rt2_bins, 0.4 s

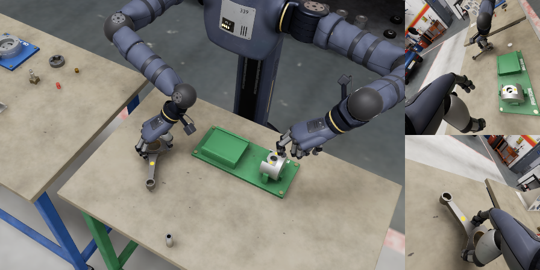R 568 -13 41, -3 2 -100, 80 -60 -3, 58, tips 15 14 125, 23 86 126, 8 87 125, -10 41 57, -21 41 52. L 479 391 235, -1 0 -100, -53 85 0, 67, tips 15 -6 124, 23 -88 125, 6 -87 126, -10 -40 66, -21 -39 59. Camera 1150 518 1089, -53 -33 -78, -54 84 0

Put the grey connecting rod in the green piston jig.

0 98 157 142 127 128 182 141 128 128 128 128 128 128 128 128 128 127 129 127 128 128 128 128 128 128 128 128 128 79 128 128 128 128 128 128 128 128 128 128 128 128 128 128 128
